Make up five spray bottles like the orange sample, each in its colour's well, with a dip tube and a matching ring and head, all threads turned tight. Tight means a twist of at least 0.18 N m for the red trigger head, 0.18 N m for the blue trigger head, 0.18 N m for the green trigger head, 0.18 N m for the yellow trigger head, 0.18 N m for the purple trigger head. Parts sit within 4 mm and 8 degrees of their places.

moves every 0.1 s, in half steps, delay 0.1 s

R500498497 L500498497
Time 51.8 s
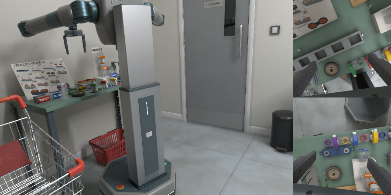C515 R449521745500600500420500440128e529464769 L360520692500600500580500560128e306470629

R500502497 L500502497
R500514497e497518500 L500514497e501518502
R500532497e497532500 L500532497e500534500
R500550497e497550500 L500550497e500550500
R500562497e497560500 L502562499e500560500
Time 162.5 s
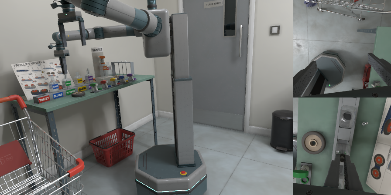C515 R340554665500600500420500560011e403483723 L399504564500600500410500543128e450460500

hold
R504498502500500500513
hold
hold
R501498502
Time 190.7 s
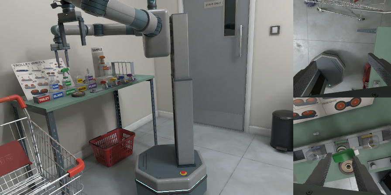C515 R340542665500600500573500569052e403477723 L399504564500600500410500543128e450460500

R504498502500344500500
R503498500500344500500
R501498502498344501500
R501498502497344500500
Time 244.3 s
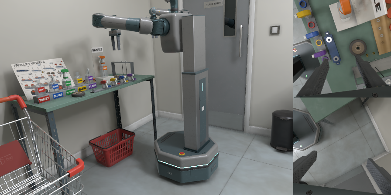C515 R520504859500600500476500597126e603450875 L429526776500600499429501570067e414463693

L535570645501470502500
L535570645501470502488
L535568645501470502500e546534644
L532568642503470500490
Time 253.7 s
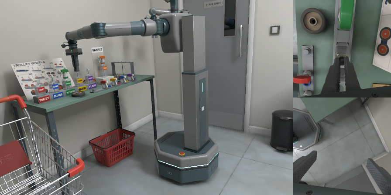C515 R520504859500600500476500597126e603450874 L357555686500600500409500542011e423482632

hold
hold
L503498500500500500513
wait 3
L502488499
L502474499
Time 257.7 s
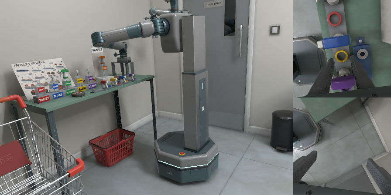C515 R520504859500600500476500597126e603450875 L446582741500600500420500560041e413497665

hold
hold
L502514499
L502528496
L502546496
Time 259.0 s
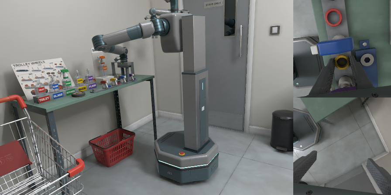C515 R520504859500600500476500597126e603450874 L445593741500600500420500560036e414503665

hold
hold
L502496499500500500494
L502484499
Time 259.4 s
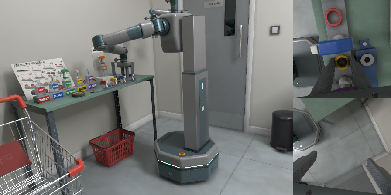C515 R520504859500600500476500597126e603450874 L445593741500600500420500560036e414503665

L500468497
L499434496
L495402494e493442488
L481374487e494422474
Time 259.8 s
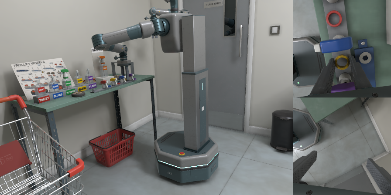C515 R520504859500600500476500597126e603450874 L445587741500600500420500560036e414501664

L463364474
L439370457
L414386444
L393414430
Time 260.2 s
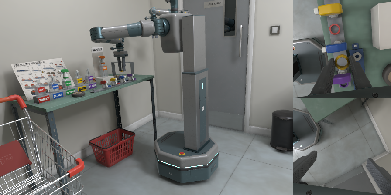C515 R520504859500600500476500597126e603450874 L437564736500600500420500560036e415486654

L378436422
L370454415
L366460414e532484419
L366464414e529486432
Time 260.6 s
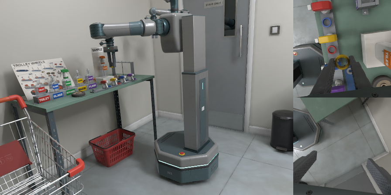C515 R520504859500600500476500597126e603450874 L416555723501600500420501560036e420482638

L366464414e525488446
L368466412e521492457
L366464414e517488468
L366466414
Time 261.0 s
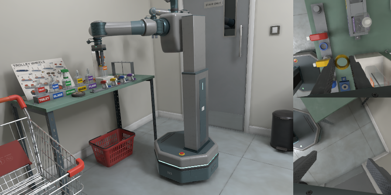C515 R520504859500600500476500597126e603450875 L395550709501600500420501560036e424480629

L366468414
L364474415
L366482414
L373496419
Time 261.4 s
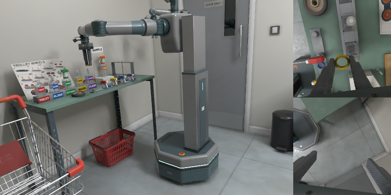C515 R520504859500600500476500597126e603450874 L373545696501600501420501560036e425479628

L388510427
L420524447
L450530468
L479524487
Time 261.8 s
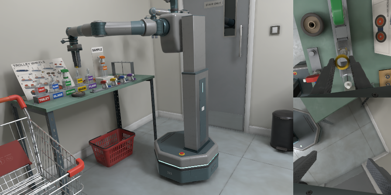C515 R520504859500600500476500597126e603450874 L358547686501600501420501560036e423480630

L493512495
hold
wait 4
L504498502
hold
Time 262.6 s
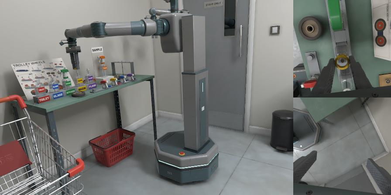C515 R520504859500600500476500597126e603450874 L356550685500600500420500560036e423481631

hold
hold
L503508500
L503518500
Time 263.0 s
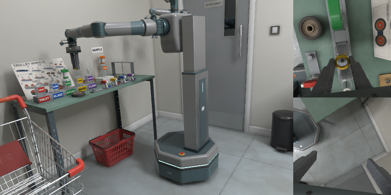C515 R520504859500600500476500597126e603450874 L356550686500600500420500560036e423481631

L503524500
L503526500
L503524500
L503526500
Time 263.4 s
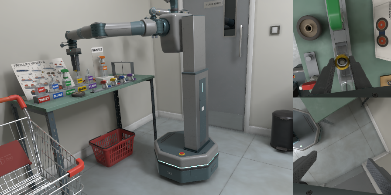C515 R520504859500600500476500597126e603450874 L357555686500600500420500560036e423483632

L503530500
L503538500e495508509
L503536500
L501528502
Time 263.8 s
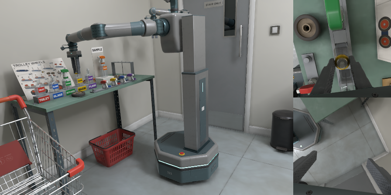C515 R520504859500600500476500597126e603450874 L357560686500600500420500560036e423484632

L503516500
hold
hold
hold
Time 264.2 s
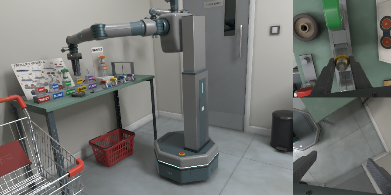C515 R520504859500600500476500597126e603450875 L356563686500600500420500560036e422485632

hold
hold
L502500499500500500512
hold
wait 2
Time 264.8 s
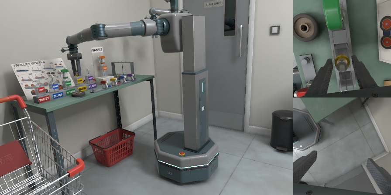C515 R520504859500600500476500597126e603450875 L356563686500600500420500560048e422485632

L503490500
L503476500
L503454500
L503428500
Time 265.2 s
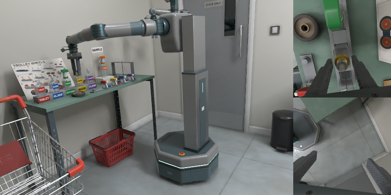C515 R520504859500600500476500597126e603450875 L356560686500600500420500560048e422484632

L513418503500494500500
L528420508500482500500
L554442518500464500500
L584466529500444500500
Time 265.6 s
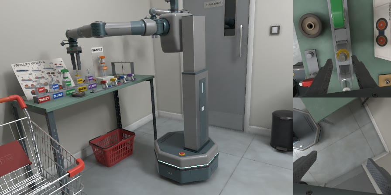C515 R520504859500600500476500597126e603450875 L360549687500600500415500553048e424481630

L610490539500426500500
L629510546500414500500
L640524550500406500500e518504472
L646536553502404499500e512506480
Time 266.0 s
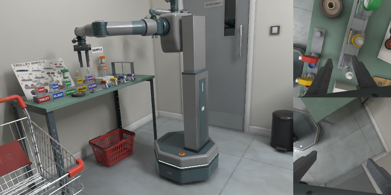C515 R520504859500600500476500597126e603450875 L378549694499600500401499513048e427481624

L647542555502402499500e507506489
L647550555503402497500
L644554552503402497500
L640560550503406497500
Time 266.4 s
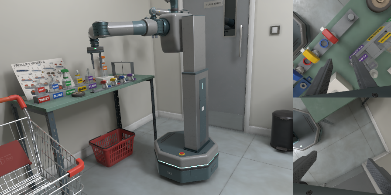C515 R520504859500600500476500597126e603450875 L400556702499600500408499460048e428482622

L628564545500414497500
L610568539500428497500
L581564529500446497500
L554554518502464499500
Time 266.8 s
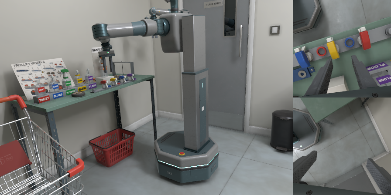C515 R520504859500600500476500597126e603450874 L418567709499600499433499426048e426486626

L530538509
hold
hold
L503502500
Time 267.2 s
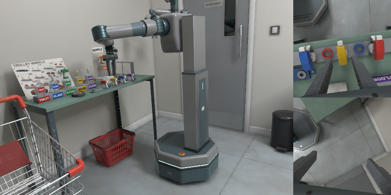C515 R520504859500600500476500597126e603450875 L422572710500600500440500420048e425488627

hold
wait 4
L500498497
hold
hold
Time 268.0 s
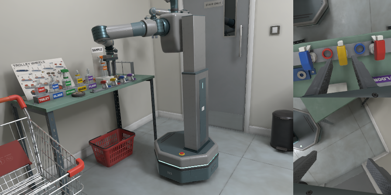C515 R520504859500600500476500597126e603450874 L422572710500600500440500420048e425488627

hold
L502512499
L502528499500500500490e495502509
L502544499
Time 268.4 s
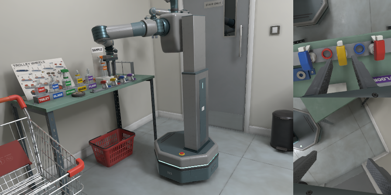C515 R520504859500600500476500597126e603450874 L422574710500600500440500420040e425489627

L503550497
L502544499
L503534497
hold
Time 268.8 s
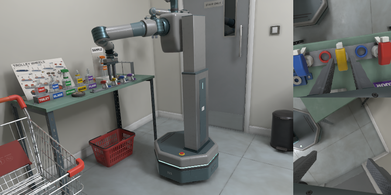C515 R520504859500600500476500597126e603450875 L422581710500600500440500420038e425490628

L502508499500500500462
hold
L503500500
hold
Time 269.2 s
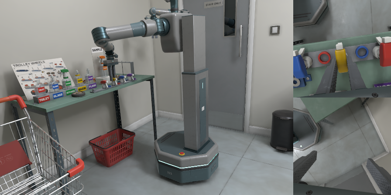C515 R520504859500600500476500597126e603449875 L422582710500600500440500420023e425491628

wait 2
L502498499
L502486499
L502468499
L495432497500504500500
L484402493500510500500
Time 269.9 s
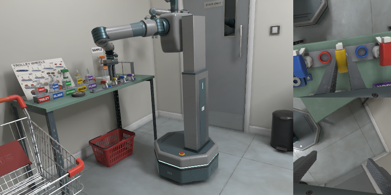C515 R520504859500600500476500597126e603450875 L422580710500600500440500420023e425490627

L458380483500524500500
L430376472500540500500
L404384463500554500500
L386396454500566500500
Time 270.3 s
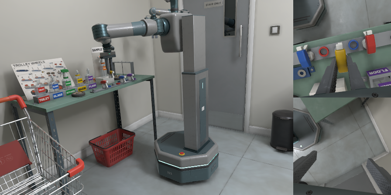C515 R520504859500600500476500597126e603449875 L414562707500600500429500430023e427484623

L373412450500572500500
L366422448498578501500e500476503
L360430444498580501500e492478515
L357436444500584503500e486476524
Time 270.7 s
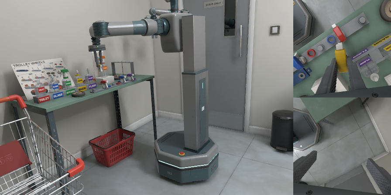C515 R520504859500600500476500597126e603450875 L394548700501600500407501463023e428480622

L355444444500584503500
L356452445500584503500
L367468449500576503500
L385486455498566504500
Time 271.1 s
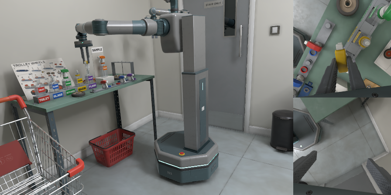C515 R520504859500600500476500597126e603450874 L370539691501600501400501508023e425478627

L419506468498548504500
L449518480498532504500
L475518489
hold
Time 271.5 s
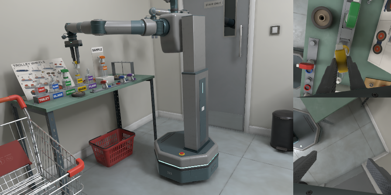C515 R520504859500600500476500597126e603450874 L358539686501600501405500532023e423478631

hold
L503500500
hold
hold
hold
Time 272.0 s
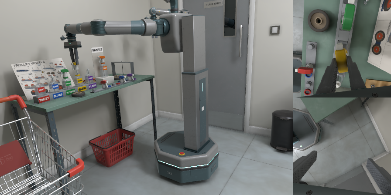C515 R520504859500600500476500597126e603450874 L356541686500600500406500535023e423478631

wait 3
L504508502
L504520502
L504526502
L503528500
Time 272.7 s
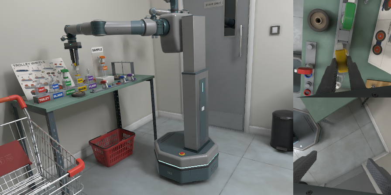C515 R520504859500600500476500597126e603450874 L357543686500600500406500535023e423479631

L503524500
L503520500
L503516500
L503514500
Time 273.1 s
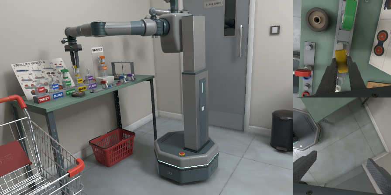C515 R520504859500600500476500597126e603450874 L356548686500600500406500535023e423480631

hold
hold
hold
hold
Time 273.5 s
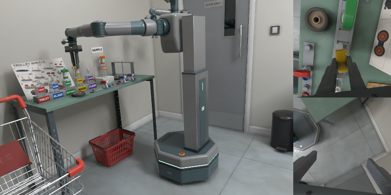C515 R520504859500600500476500597126e603450874 L357548686499600500406499535023e423481631

hold
L502502499500528500500
L502500499500558500500
L502500499500594500500
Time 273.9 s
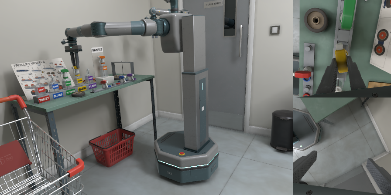C515 R520504859500600500476500597126e603450874 L356548686500600500411500546023e423481631

L502500499500622500500e496496508
L504500499500640500500
L504500499500648500500
L503500500500652500500
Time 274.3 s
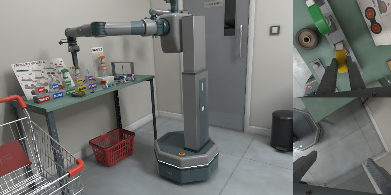C515 R520504859500600500476500597126e603450874 L357549686500600500462500592023e423481631

L503500500500652500500
L503500500500638500500
L503500500500618500500
L503500500500584500500
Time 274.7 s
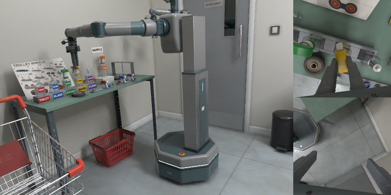C515 R520504859500600500476500597126e603450874 L356549686500600500529500596023e423481631

hold
L503498500500522500500
hold
hold
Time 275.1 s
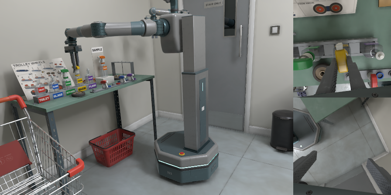C515 R520504859500600500476500597126e603450874 L356549686500600500555500584023e423481632

hold
L503500500500502500529
hold
hold
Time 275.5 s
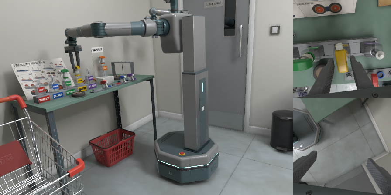C515 R520504859500600500476500597126e603450874 L356549686500600500556500583052e423481632

hold
L504490499500496500500
L504470499500490500500e500486503
L503454500500476500500e498480507
L503450500500450500500e498480507
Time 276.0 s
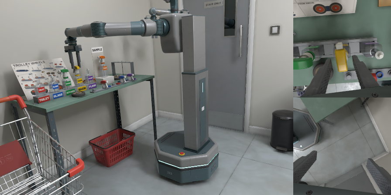C515 R520504859500600500476500597126e603450874 L357546686500600500552500586052e423480631

L503462500500422500500e498488507
L503474500500390500500e496490508
L502488499500366500500
L502494499500352500500
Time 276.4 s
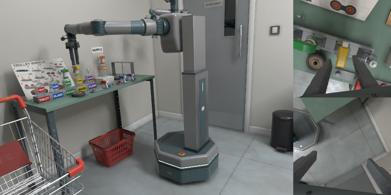C515 R520504859500600500476500597126e603450874 L357541686500600500502500600052e423478632

L502496499500346500500
L503498500500346500500
L503498500500344500500
L503498500500344500500e500498503
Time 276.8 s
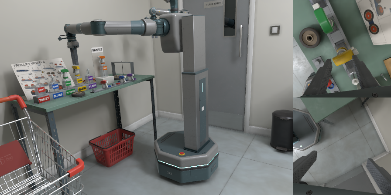C515 R520504859500600500476500597126e603450874 L356541686500600500426500567052e423478632

L503498500500344500500
L504498499500344500500
L504498499500344500500
L503496500500344500500
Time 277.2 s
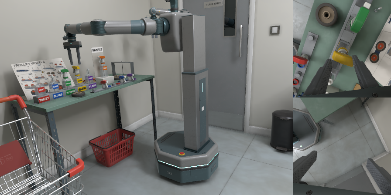C515 R520504859500600500476500597126e603449875 L357541686500600500401500487052e423478632

L503496500500344500500e498496507
L503498500500344500500
L502496499498344501500
L503496500498344501500
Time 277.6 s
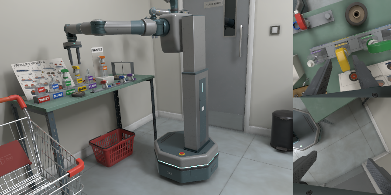C515 R520504859500600500476500597126e603450874 L357541686500600500436500423052e423478632

L503496500500344500500
L503498500500344500500e500498503
L504498499500344500500
L504498499500344500500
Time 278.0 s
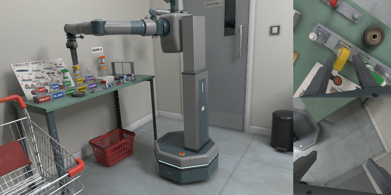C515 R520504859500600500476500597126e603450874 L356541686500600500517500402052e423478632

L503498500500344500500
L503498500500344500500
L502498499500344500500e496494508
L502498499500344500500
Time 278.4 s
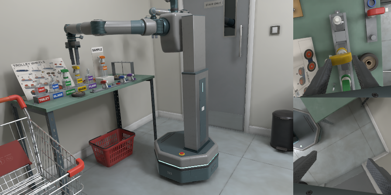C515 R520504859500600500476500597126e603449875 L357541686500600500586500449052e423478632

L503498500500350500500
L503506500500364500500
L503518500500388500500
L502538499500420500500
